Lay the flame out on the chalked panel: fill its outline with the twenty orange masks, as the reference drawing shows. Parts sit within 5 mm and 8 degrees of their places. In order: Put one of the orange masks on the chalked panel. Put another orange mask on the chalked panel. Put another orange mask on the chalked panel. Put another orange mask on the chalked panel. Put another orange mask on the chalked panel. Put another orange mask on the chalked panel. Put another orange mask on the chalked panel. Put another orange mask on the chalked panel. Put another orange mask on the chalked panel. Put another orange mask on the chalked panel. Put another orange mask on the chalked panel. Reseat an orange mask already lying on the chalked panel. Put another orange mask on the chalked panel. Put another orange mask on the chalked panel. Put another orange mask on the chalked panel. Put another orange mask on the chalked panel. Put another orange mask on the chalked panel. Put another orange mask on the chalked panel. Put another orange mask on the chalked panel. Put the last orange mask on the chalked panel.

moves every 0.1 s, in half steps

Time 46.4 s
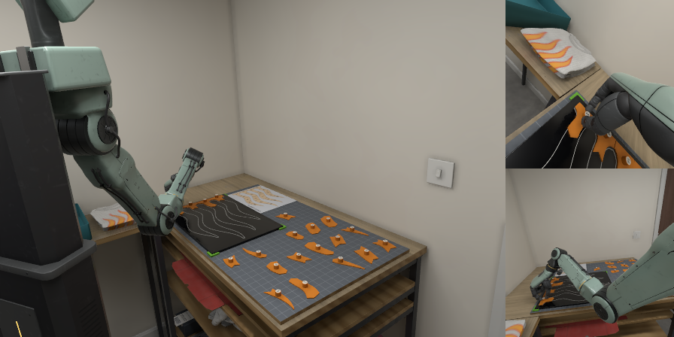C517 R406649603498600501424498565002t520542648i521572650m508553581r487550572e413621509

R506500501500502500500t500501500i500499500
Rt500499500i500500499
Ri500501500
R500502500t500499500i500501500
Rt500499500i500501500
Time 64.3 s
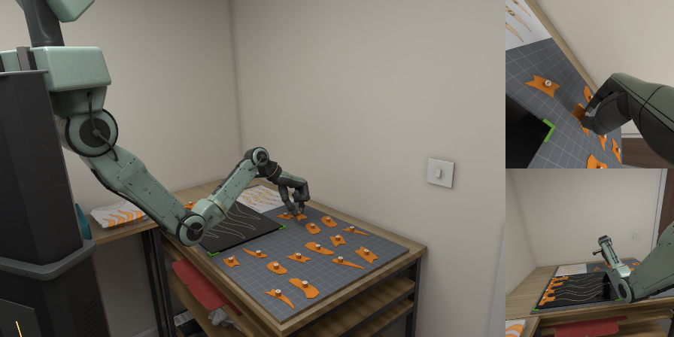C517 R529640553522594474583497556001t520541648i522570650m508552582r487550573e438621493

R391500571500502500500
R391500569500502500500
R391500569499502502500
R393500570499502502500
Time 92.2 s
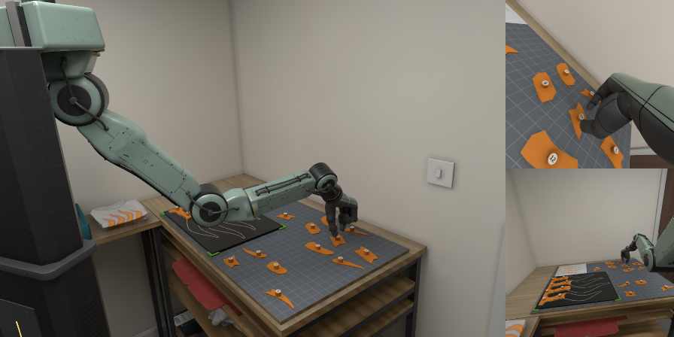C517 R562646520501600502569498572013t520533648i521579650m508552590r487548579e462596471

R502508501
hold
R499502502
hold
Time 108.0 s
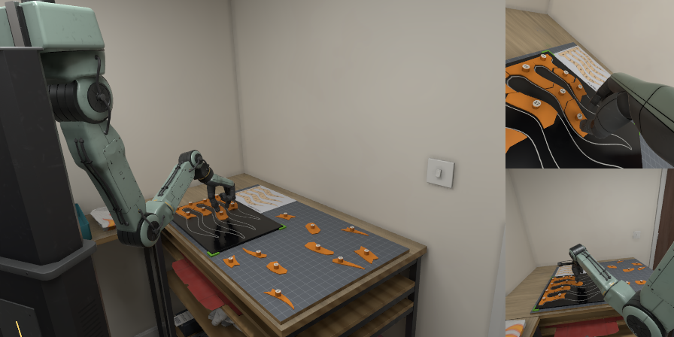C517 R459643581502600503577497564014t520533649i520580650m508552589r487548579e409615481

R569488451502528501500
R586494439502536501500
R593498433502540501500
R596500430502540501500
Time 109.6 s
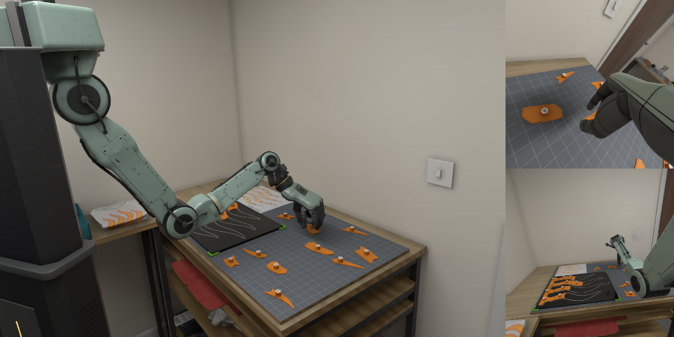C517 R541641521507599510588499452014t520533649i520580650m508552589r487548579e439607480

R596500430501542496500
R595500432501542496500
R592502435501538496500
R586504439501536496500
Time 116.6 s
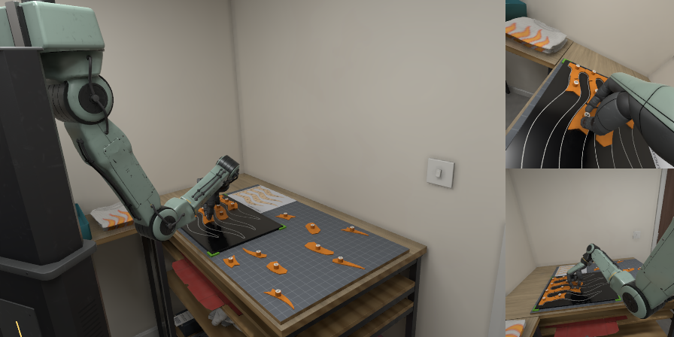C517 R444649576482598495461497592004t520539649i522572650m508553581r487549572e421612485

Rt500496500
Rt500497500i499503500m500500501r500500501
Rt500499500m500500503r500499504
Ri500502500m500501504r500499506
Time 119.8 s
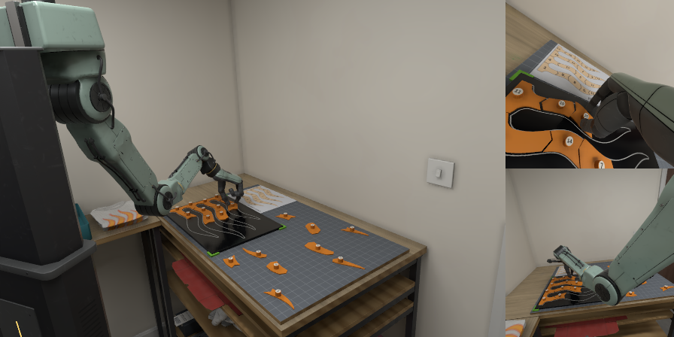C517 R467648604503600501593497536009t520536648i521576650m508552589r487548580e414603507

R500510498t500503500i501496500m500500501r500500501
Rt500504500i501494500
R500502500t500504500i500495500
Rt500504500
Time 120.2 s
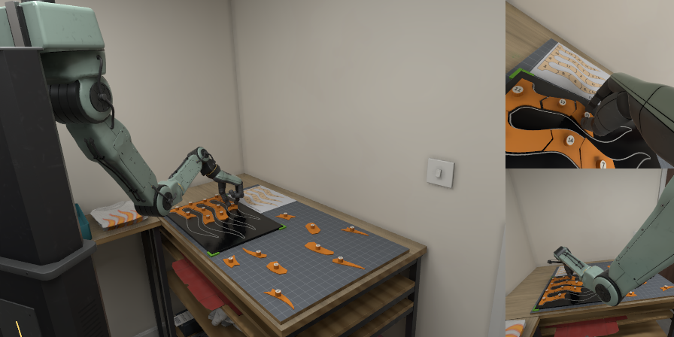C517 R467649604503600501593497536004t520539649i521571651m508552590r487549580e414603507

Rt500502499i500497499m500500499r500500499
Rt500505498i501494498m500500496r500500496
hold
R500498500t500507498i501493498m500500496r500500496
R500494500m500500496r500500497
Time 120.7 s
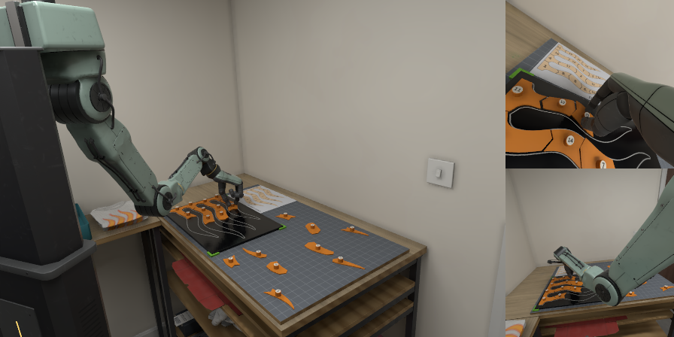C517 R467649604503600501593497536003t519539648i521570650m508553585r487549576e414603507

R500492500t500507499m500500496r500500497
R500490500t501507499m500500496r500500497
R500490500m500500496r500500497
R500492500500498500500
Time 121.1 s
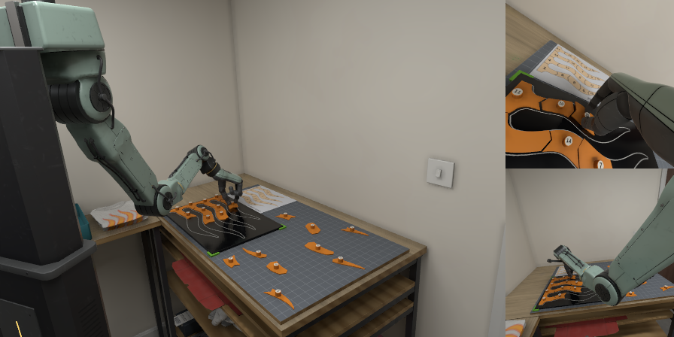C517 R467647604503600501593497536002t519540649i522569650m508553580r487549572e414603507

R500494498500496500500m500501497r500501498
R499496496500494500500
R500498498500494500500
Rr499501499
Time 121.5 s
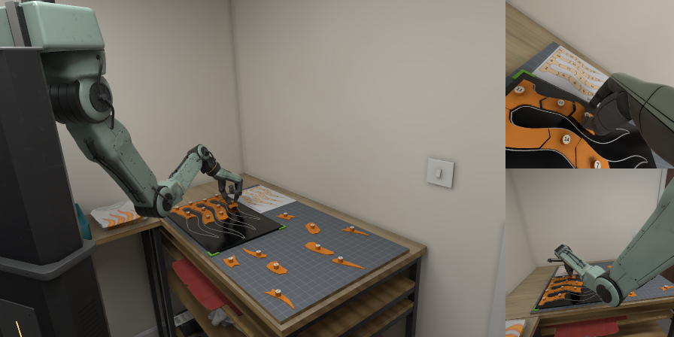C517 R467646603503600501592497540002t519540649i522569650m508554578r487550570e414604506

hold
hold
R498504499500504500500
R498508499500508500500
R498508499500508500500
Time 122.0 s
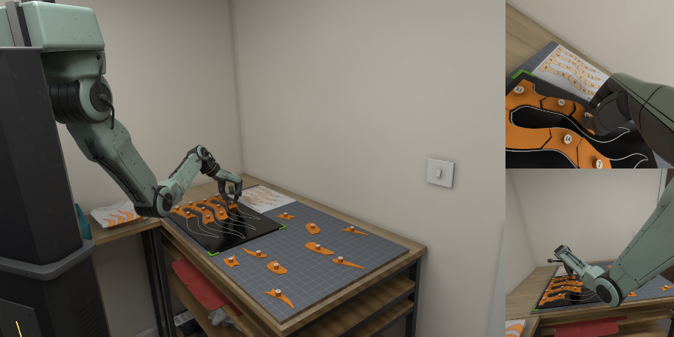C517 R467647603503600501593497537002t519540649i522569650m508554578r486550570e414604506

R500508500
R500508500
hold
R500502500
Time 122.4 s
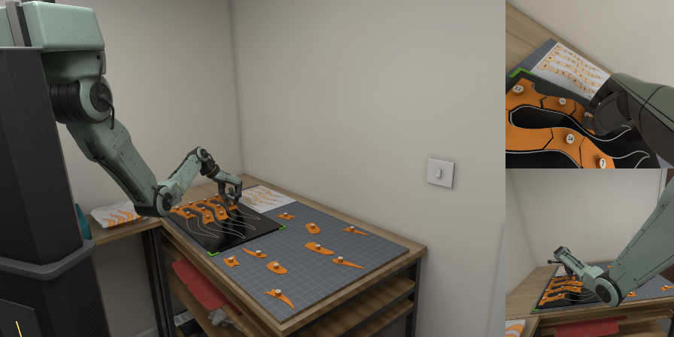C517 R467649603503600501593497535002t519540649i522569650m508554578r486550570e414604506

hold
hold
R499500502500498500500
Rt502504499i501496499
R499500502t500501500i500499500
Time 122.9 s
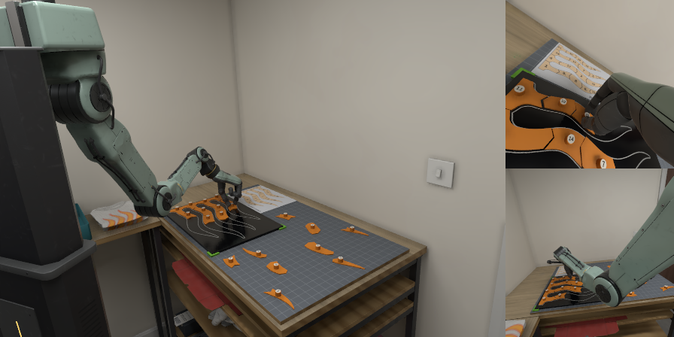C517 R466649604503600501593497536002t519540649i522569650m508554578r486550570e414603506

Rt500499500i500501500
hold
Rt500499500i500501500
Rt500499500
Rt500497500i499503500
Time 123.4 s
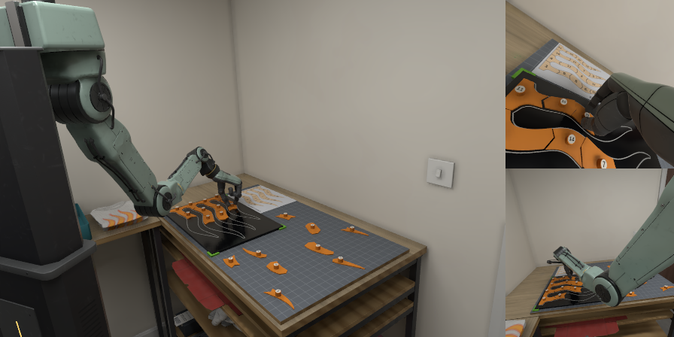C517 R466649604503600501593497536005t519539649i522571650m508554578r486550570e414603506

Rt500497500
Ri499503500m500500501r500500501
Rt501500500i500503500m500498504r500499505
Rm500499504r500499506
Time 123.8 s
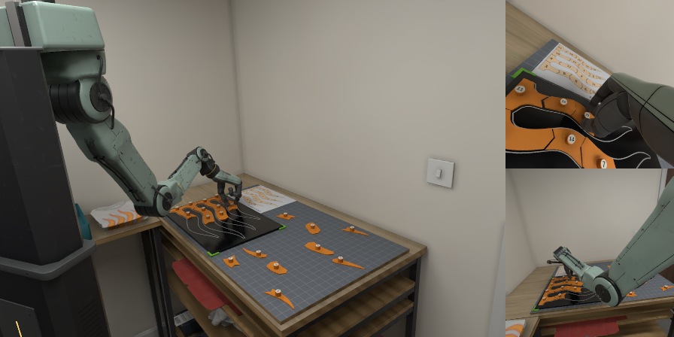C517 R466649604503600501593497536009t519536649i521574650m508553579r486550571e414603506

Rr501499506
Rm500498505r501499505
R500496500m500498505
R500492500t500499500i500502500
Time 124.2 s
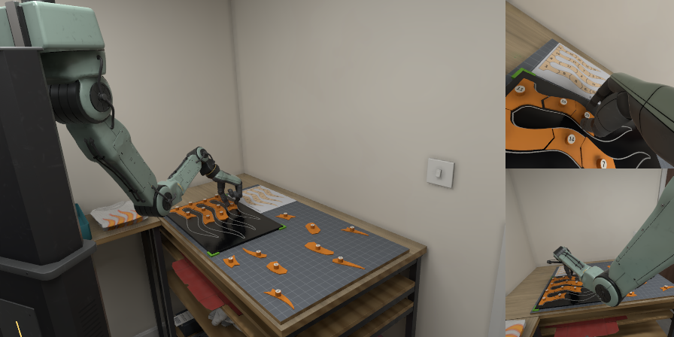C517 R466648604503600501593497536007t520536649i521576650m508551585r487548578e414603506

R500490500t500496500i499504500m500500503r500500501
R500488500m500501502
R501482498m500501502
R509476494500504500500
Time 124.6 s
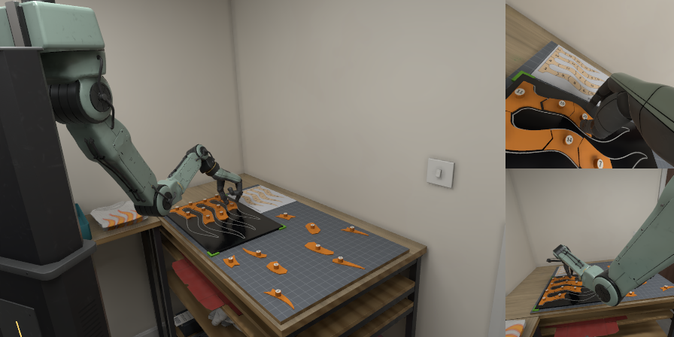C517 R466646604503600501593497536013t519533649i520579650m508551588r487548579e414603507

R526476481500510500500m500501501
R546480467500518500500
R566488449500528500500
R584494437500536500500
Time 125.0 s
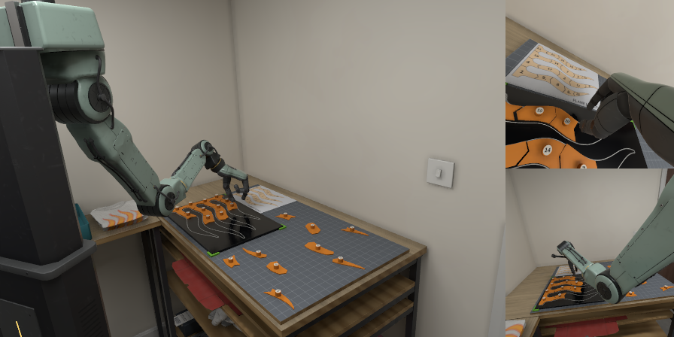C517 R474642598503600501596497526014t519533649i520580650m508552589r487548579e417603506

R593498431500540500500
R596500428500540500500
R596500428500540500500
R596498428498540500500
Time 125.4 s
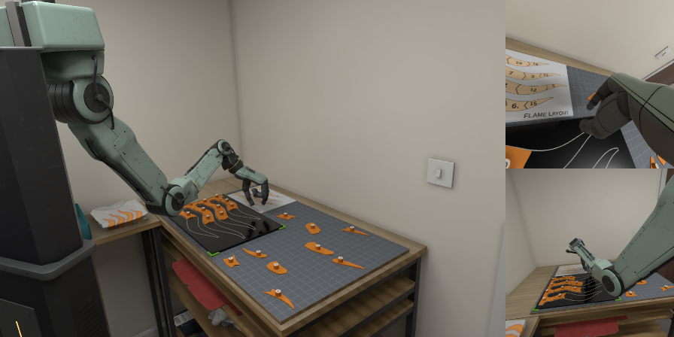C517 R497641581502600501600498492014t519533649i520580650m508552589r487548579e425602504

R596500428498542499500
R596500428498542499500
R596500428500540498500
R596500428500540498500
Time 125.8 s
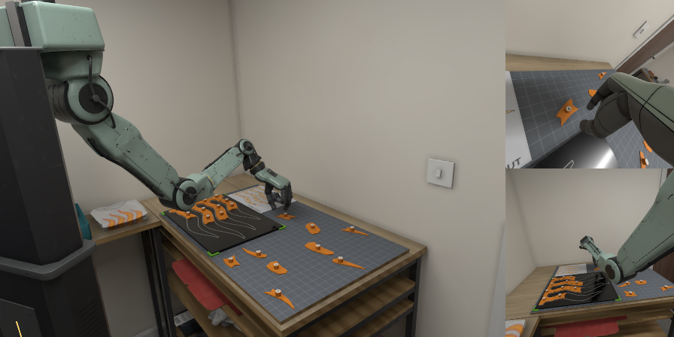C517 R518641565502600500592498462014t519533649i520580650m508552589r487548579e436597504

R594502428500540500500
R591506431500538500500
R578512440498534499500
R563516454498526499500
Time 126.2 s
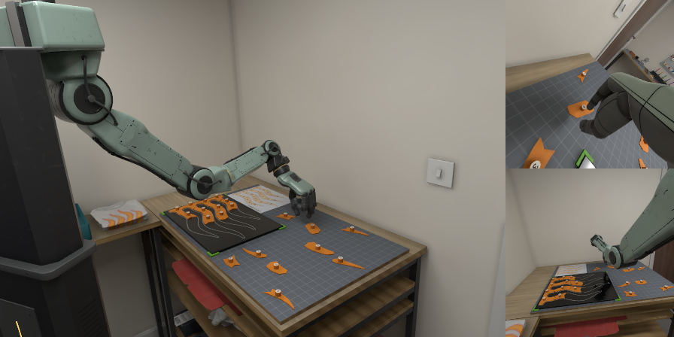C517 R536642551502600499579498439014t519533649i520580650m508552589r487548579e450589505

R539516472500516498500
R517516486500508498500
R505512495
R500508500500500500500
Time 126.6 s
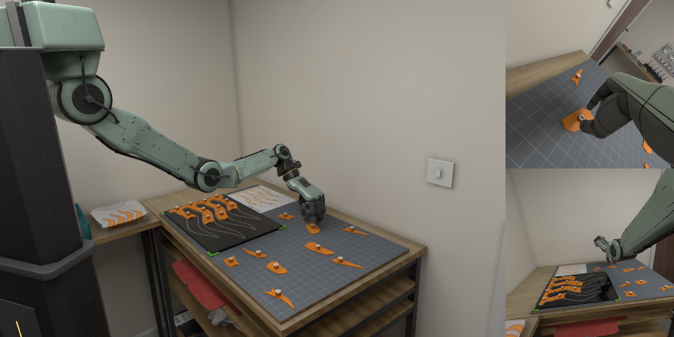C517 R544646545502600498572497431014t519533649i520580650m508552589r487549579e455584506

hold
hold
hold
R500500500
R500502500t500502500i500497500
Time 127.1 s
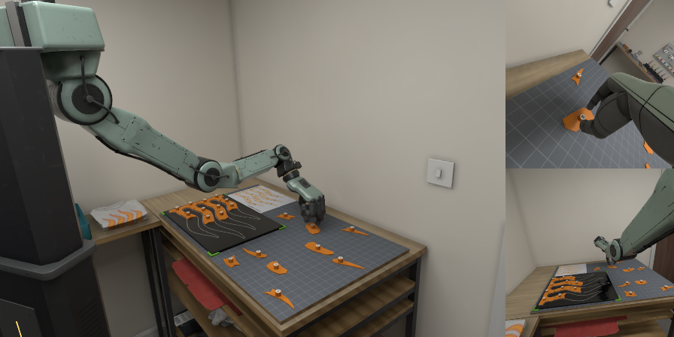C517 R544647545502600498572497431014t519533649i520580650m508552589r487549579e455584506

R500510502t500503499i500496499
R500518502t501505499i501495499m500500497r500500497
R500518502t500502500i500498500m499500500r500500501
R500514502i500499500r500500501
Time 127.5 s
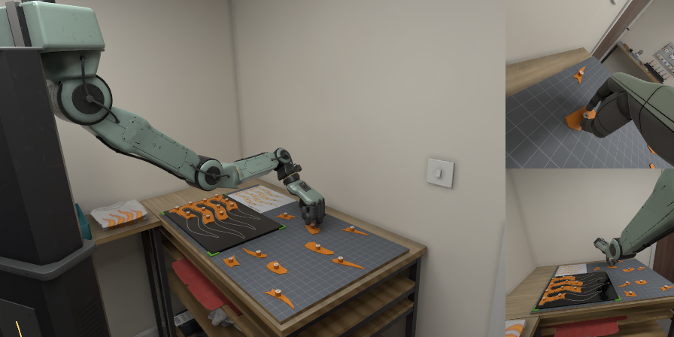C517 R544650546502600498572497431008t520536648i521576650m508552588r487548579e455583507

R500508500t500502500i500497500m500500499r500500499
R500504500t500501500i500498500m500500501r500500501
Rt499504500i500496500r500500501
Rt499503500i500496500
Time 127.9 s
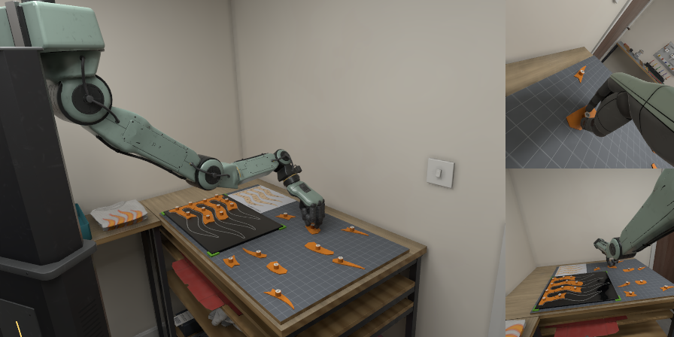C517 R544651546502600498572497431005t519538648i521573650m508552589r487548580e456583507

Rt500504500
Rt501500500i500499500
Rt501504499i501497499m500500498r500500498
R500492500i501496499m500500496r500500496
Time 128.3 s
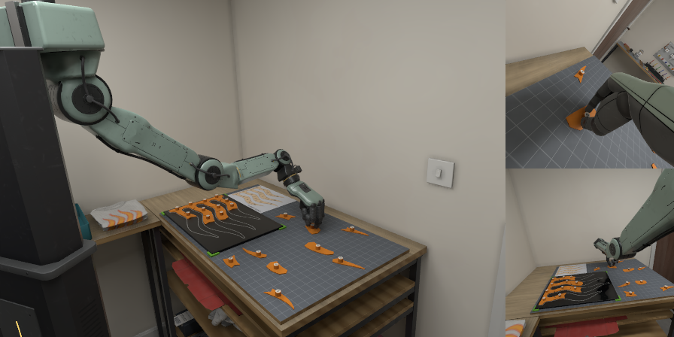C517 R544651546502600498572498431003t520539648i522571650m508552589r487549579e455583507

R500482500t500505499
R496468501502498500500i500496499m500500496r500500496
R490460502500494500500m500500496r500500497
R479464505500484500500r500501497
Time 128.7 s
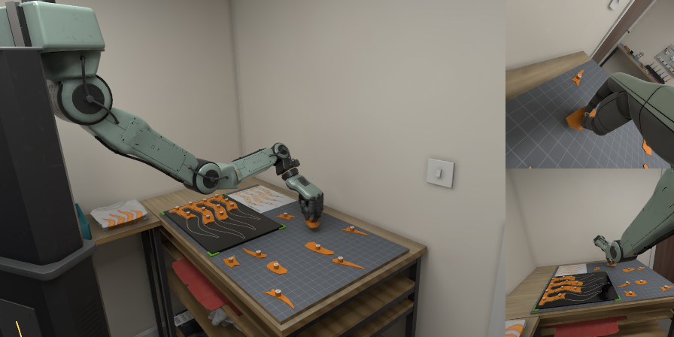C517 R543644546502600499575498434002t519540648i521571650m508552583r487549574e454586506

R465472508500474500500m500500497
R455478509500466500500
R444486513500458500500
R435494513500452500500
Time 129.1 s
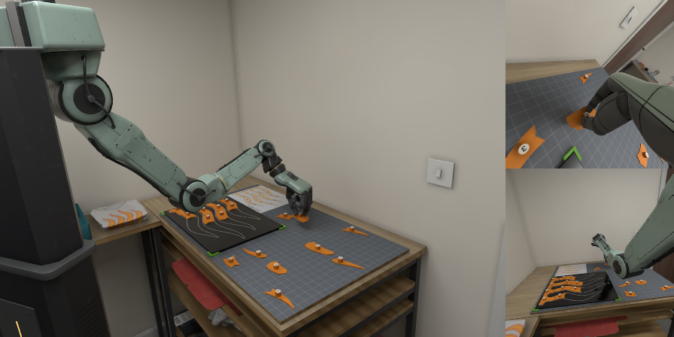C517 R532640549503600499590497457002t519540648i521571650m508552581r487550573e443597499

R431498514500448500500
R420500519500438500500
R409502522500430500500
R398502522500424500500
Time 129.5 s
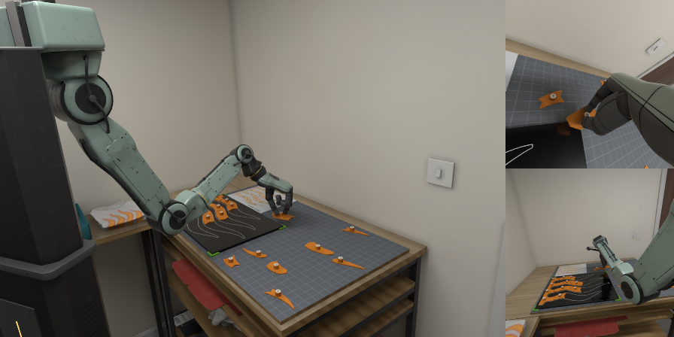C517 R513640553503600500600497506002t519540648i521571650m508552581r487550573e429609487

R391500524500416502500
R389500524500414502500
R389502526500414502500
R389502526500414502500
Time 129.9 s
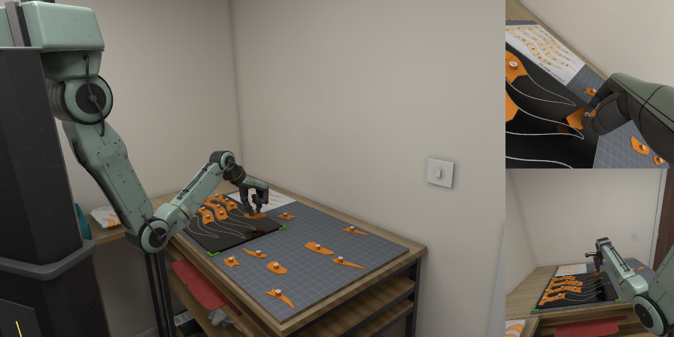C517 R488639558503600501576497565002t519540648i521570650m508552581r487550573e416616475

R387502527501414504500
R387502527501414504500
R387500527501414504500
R387502527499412504500
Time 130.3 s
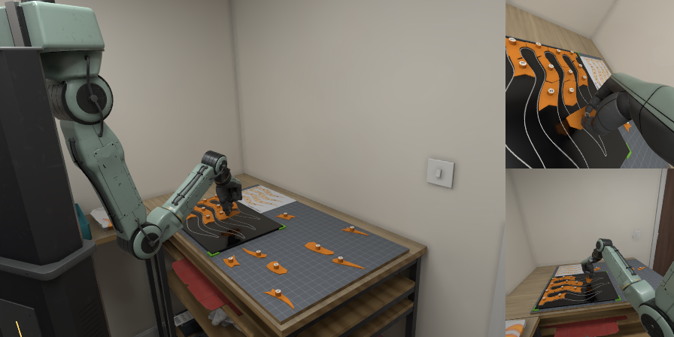C517 R463639564502600502519497598002t519540648i521570650m508552581r487550573e412617470

R389502526499414502500
R389506526499414504500
R389510526499414504500
R401516525499424504500
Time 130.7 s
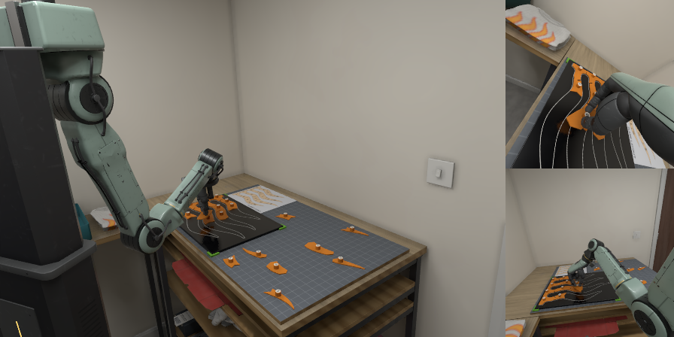C517 R442640569501600502463498593002t519540648i521570650m508552581r487550573e413616475

R418522519499438504500
R446526513499458504500
R471528507499478504500
R488522503500492502500
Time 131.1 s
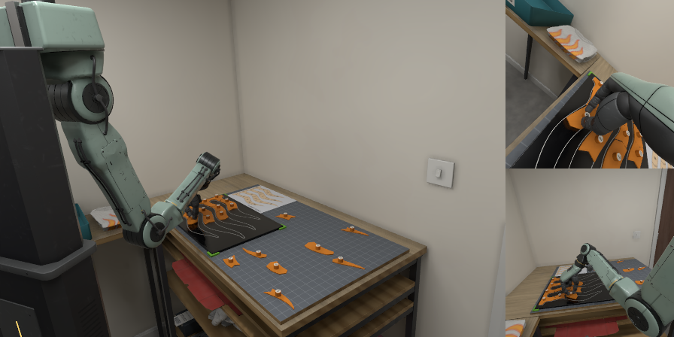C517 R428647572499600502433498575002t519540648i521570650m508552581r487550573e413615480

R498514500
R500510500
R500508500
hold
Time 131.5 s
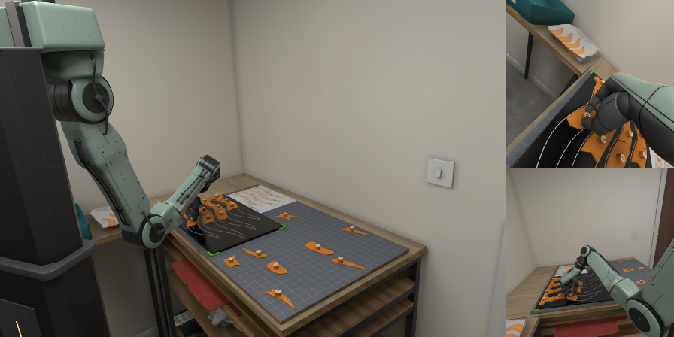C517 R428649572499600502433497575002t519541648i521570650m508552581r487550573e413615479

hold
R499502504
R497502507t501503499r500500499
Rt500501500i500499500
Rt499500500i500501500r500500501
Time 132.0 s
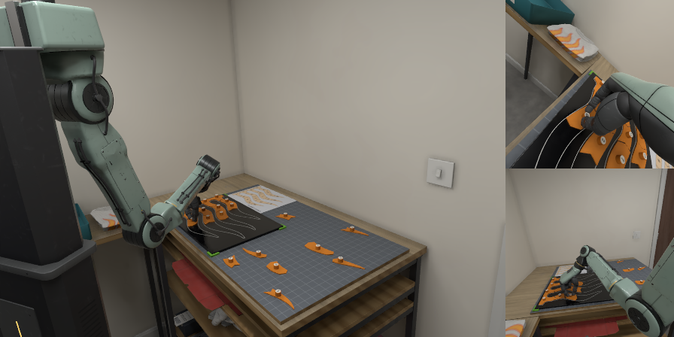C517 R428649573499600502433498575002t519540649i521570650m508552581r487550572e413615480

Rt500499500r500500501
Ri500502500
Rt500499500
Rt500498500i499504500
Rt500497500i499503500
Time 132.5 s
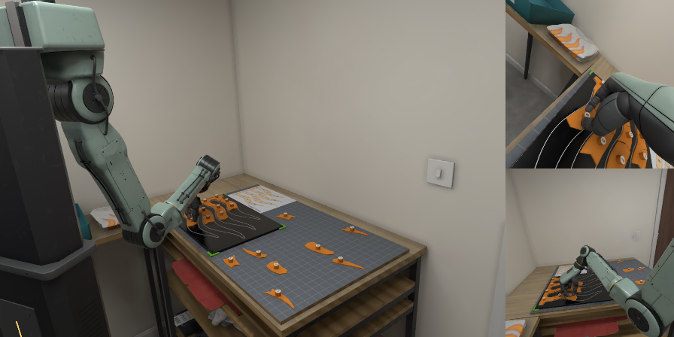C517 R428649573498600502433498575006t519538649i521573650m508552581r487550573e413615480

hold
hold
hold
R500496500
R500492500i500501500
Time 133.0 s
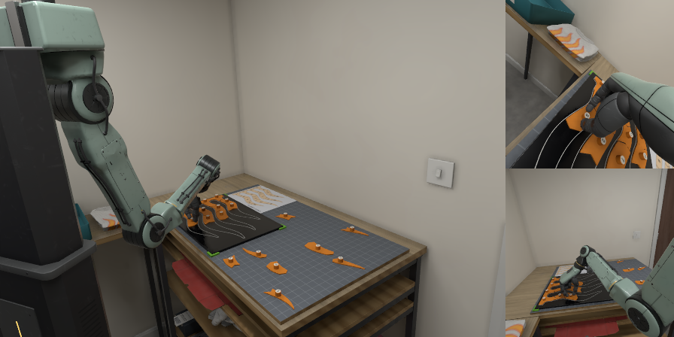C517 R428649573498600502433498575008t519536649i521574650m508552581r487550573e413615480

R500490502t500497500i499505500m500500503r500499503
R500488500m500500506r500499504
R501482498500502500500m500500506r500499505
R506478492500506500500i500502500m500499504
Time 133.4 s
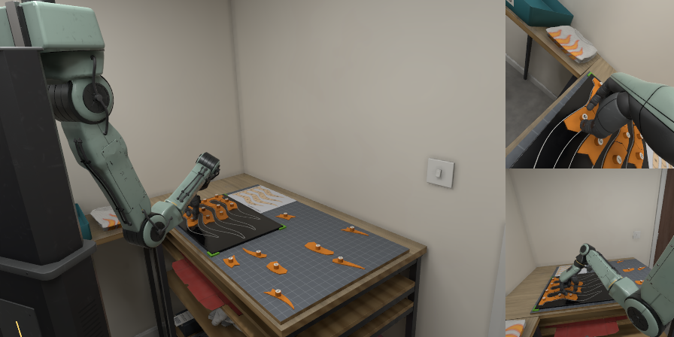C517 R428646573499600502434497575013t519533649i520579650m508552586r487548577e413615480

R523478474500516500500m500500503r500500502
R540480453500526500500r500500501
R560486430500538500500
R574494415500550500500r500500501
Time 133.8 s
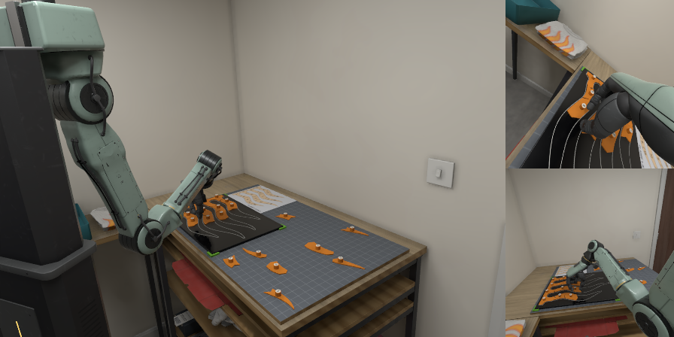C517 R437641563499600503450497586014t519533648i521580650m508552589r487548579e411617472

R582500405500556500500
R586500404498558500500
R588502401498558499500
R586502402498558499500
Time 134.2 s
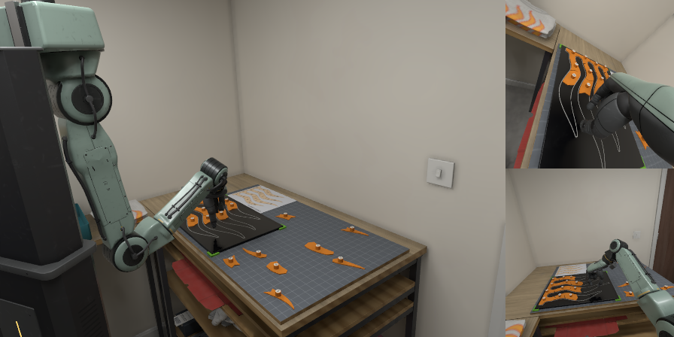C517 R455641542499600504491496600014t519533648i521580650m508552589r487548580e404619459

R586502402498558499500
R588502403498558499500
R588502401498558499500
R588500401498558499500
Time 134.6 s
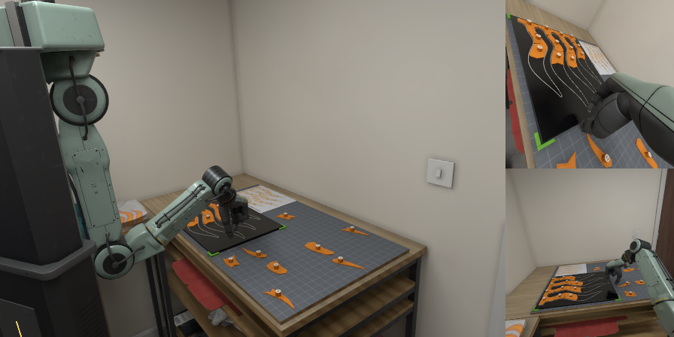C517 R474641520500600504535497594014t519533649i521580650m508552589r487548580e398620453

R586502402498558499500
R588502401496558499500
R588504403496558499500
R585508408498556499500
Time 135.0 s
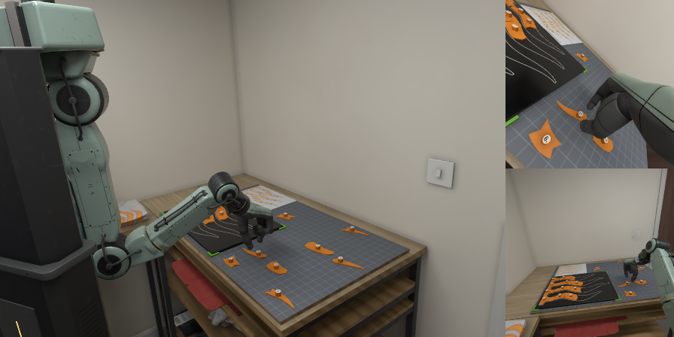C517 R493641498501600503572498569014t519533649i521580650m508552589r487548580e398620454

R571514419497548497500
R557516435497538497500
R537518458498524499500
R520518481498512499500
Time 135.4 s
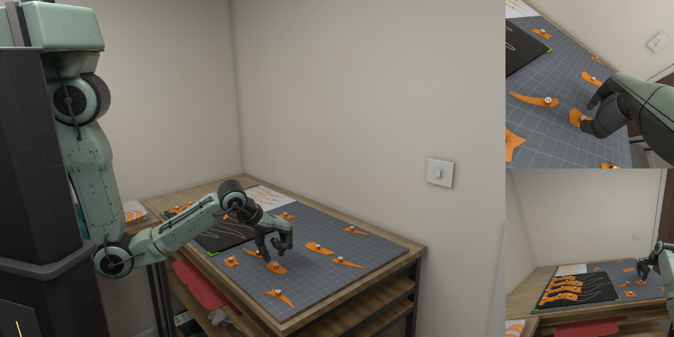C517 R506645484502600502589497546014t519533649i521580650m508552589r487548580e401619454

R507516494498506499500
R502510500
R500504500
hold
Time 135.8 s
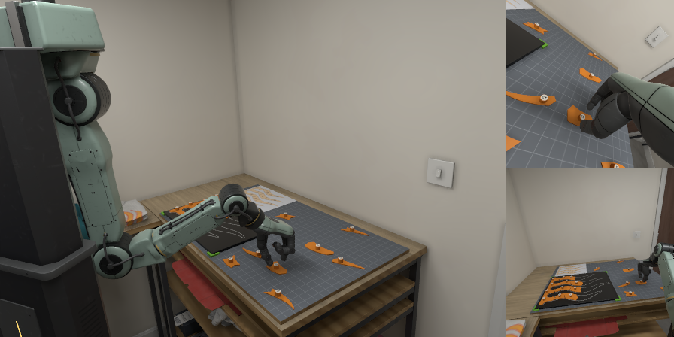C517 R507647483502600501590497544014t519533649i521580650m508552589r487548580e400619454

hold
hold
R499510502t501503500i500497500
R497518505i500497499r500500499
R499518502t501501500i500499500r499500500
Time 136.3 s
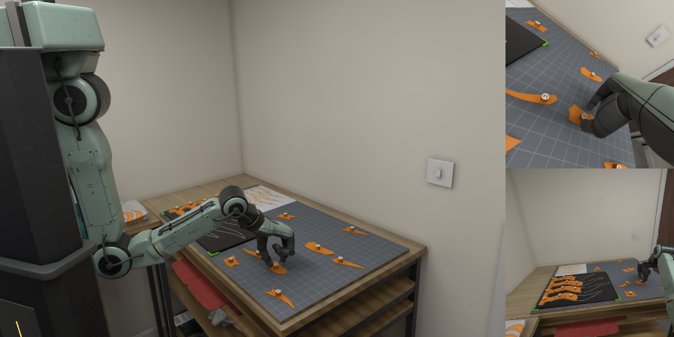C517 R507649484502600501590497544011t519535648i521578650m508552589r487548580e400620454

R500514502t500503500i500497500
R500510500t500504500i501494501
R500506500i500496500
Rt500504500i501495500r501500500
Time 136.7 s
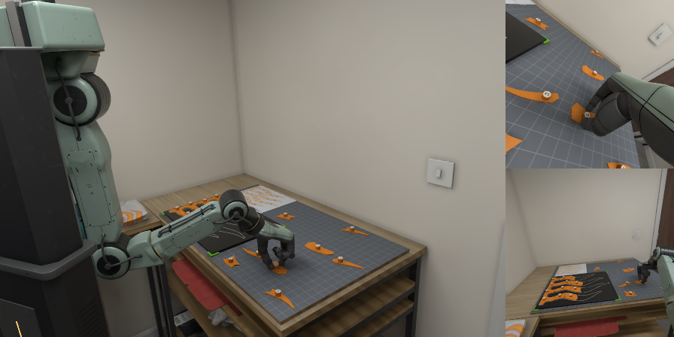C517 R507651484502600501590497544005t520538649i521573650m508552589r486548580e399620454

Rt500501500
Rt500503499i501495499m500500498r500500498
Rm500500496r500500496
Rt500505499i500495499
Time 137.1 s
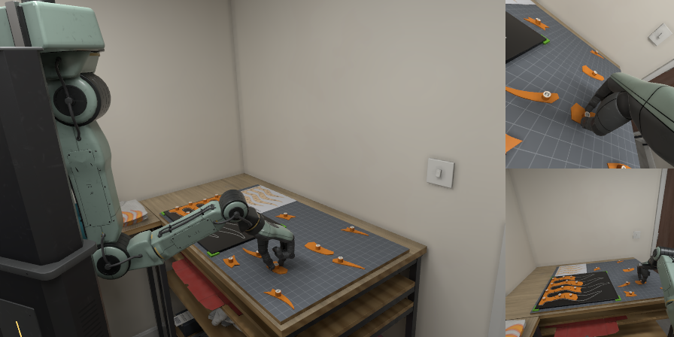C517 R507651484502600501590497544003t520539648i522571650m508552587r486548578e399620454

R500492500m500500496r500500496
R500480500m500500496
R499468504r500501497
R496460511m500500497
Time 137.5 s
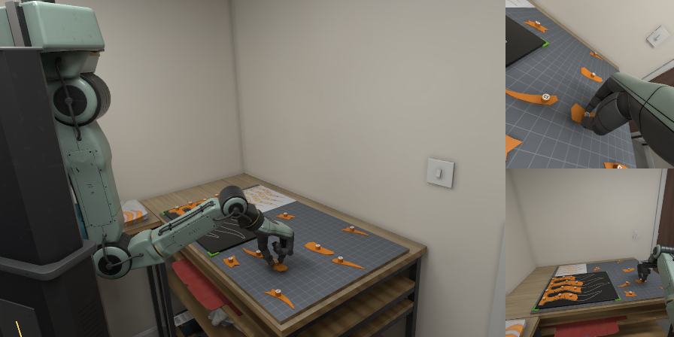C517 R507647484502600501590497544002t519540649i521571650m508552582r486549574e400620454

R490460529
R483464551
R473476578500502500500
R466490599
